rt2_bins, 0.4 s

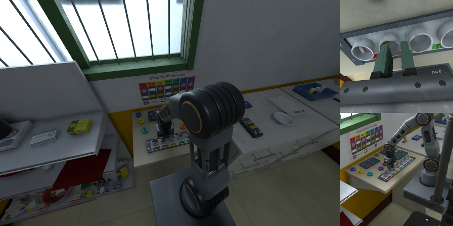R 378 55 52, -1 -1 -100, -8 -100 1, 18. Base. Camera 17 142 649, 66 -21 -72, -30 -95 0

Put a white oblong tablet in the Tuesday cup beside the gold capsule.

0 170 69 135 129 127 103 207 128 128 128
